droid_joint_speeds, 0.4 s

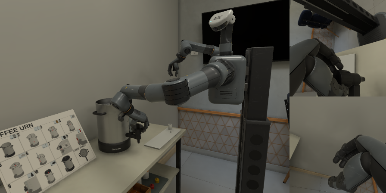R joints 113 128 -90 135 -97 83 -121, 400 -338 397, 1 -1 -100, 87 -50 1, 30, tips 16 23 124, 26 70 125, 6 70 125, -13 40 66. L joints 47 69 -53 99 123 -84 -130, 486 215 141, 18 -36 -91, 90 43 1, 35, tips 14 -12 124, 25 -62 124, 6 -64 124, -14 -43 56. Torso joints 671. Base. Camera 116 1163 539, 33 -92 -20, -94 -33 -3

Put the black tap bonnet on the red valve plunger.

[0.00, 0.00, 0.00, 0.00, 0.00, 0.00, 0.00, 0.68, 0.000, 0.000, 0.000, 0.000, 0.000, 0.000, 0.000, 0.000, 0.000, 0.000, 0.000, 0.000, -0.27, 0.45, 0.07, 0.54, 0.02, 1.03, 0.86, 0.46, 0.005, 0.010, -0.001, 0.003, -0.035, 0.001, 0.000, -0.030, 0.000, 0.000, 0.005, 0.016, 0.001, 0.000, 0.000, 0.000]
